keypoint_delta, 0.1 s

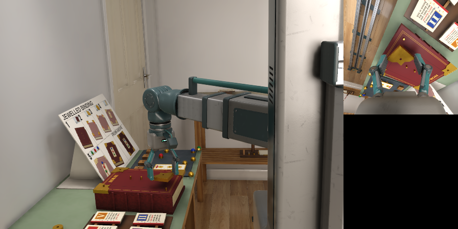R -48 409 1013, 0 100 0, -92 0 -40, 67. Camera 510, -1 22 98, 100 5 0

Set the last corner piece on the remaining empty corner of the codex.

R506504464489499503515499495
